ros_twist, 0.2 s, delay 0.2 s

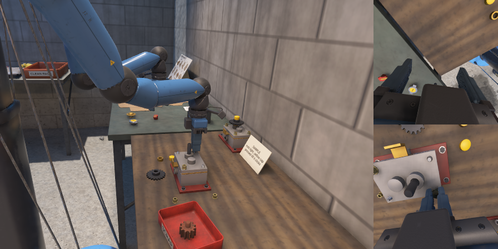R 498 55 96, -1 0 -100, 0 100 0, 12. L 395 347 171, 0 0 -100, -70 -71 0, 94. Base. Camera 257 -781 517, 22 91 -36, 97 -22 4

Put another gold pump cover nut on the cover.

right_twist: {linear: {x: -0.004, y: 0.003, z: -0.007}, angular: {x: 0.00, y: 0.00, z: 0.00}}
right_gripper: {position: 0.000}
left_twist: {linear: {x: 0.000, y: 0.000, z: 0.000}, angular: {x: 0.00, y: 0.00, z: 0.00}}
left_gripper: {position: 0.094}
cmd_vel: {linear: {x: 0.000, y: 0.000}, angular: {z: 0.00}}
